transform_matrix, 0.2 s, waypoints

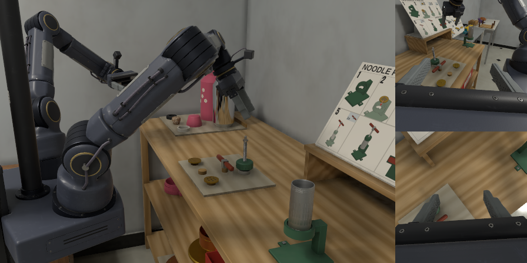R 534 -263 267, 32 -42 -85, -80 -60 0, 80. L 428 215 285, 7 -99 -13, -100 -6 -5, 110. Base. Camera -262 -1044 546, 59 75 -30, 79 -61 0
right matrix: 0.513 -0.798 0.317 0.534 -0.682 -0.602 -0.415 -0.263 0.522 -0.003 -0.853 0.267; gripper: 0.080
left matrix: -0.046 -0.996 0.070 0.428 -0.129 -0.064 -0.990 0.215 0.991 -0.054 -0.126 0.285; gripper: 0.110
base: 0.000 0.000 0.000

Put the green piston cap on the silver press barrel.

right matrix: 0.601 -0.668 0.439 0.555 -0.546 -0.744 -0.385 -0.218 0.584 -0.009 -0.812 0.247
left matrix: -0.047 -0.996 0.070 0.428 -0.129 -0.063 -0.990 0.215 0.991 -0.055 -0.126 0.285
